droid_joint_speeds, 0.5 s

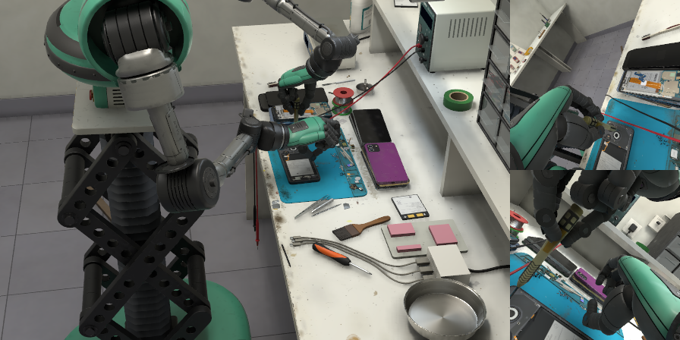R joints 14 18 -68 92 119 52 -89, 427 52 814, 60 12 -79, 77 16 62, 15, tips 17 26 106, 17 68 108, 7 44 74, -10 40 66, -21 39 59. L joints 62 27 -84 88 78 -116 -159, 365 138 875, -3 -2 -100, 75 -66 -1, 5, tips 15 -37 124, 23 -56 125, 7 -57 124, -10 -43 56, -22 -42 51. Torso joints 344. Base. Camera 75 -1509 1888, 9 81 -58, 99 -12 -1

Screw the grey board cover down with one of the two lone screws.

[0.00, 0.00, 0.00, 0.00, 0.00, 0.00, 0.00, 0.84, 0.000, 0.000, 0.000, 0.000, 0.000, 0.000, 0.000, 0.000, 0.000, 0.000, 0.000, 0.000, 0.000, 0.000, 0.000, 0.16, 0.06, -0.15, -0.03, 0.32, 0.17, 0.27, 1.00, -0.001, 0.003, 0.002, 0.001, -0.002, 0.001, 0.000, -0.004, 0.002, 0.000, 0.002, 0.005, 0.000, 0.002, 0.006, 0.000, 0.000, 0.000, 0.000]
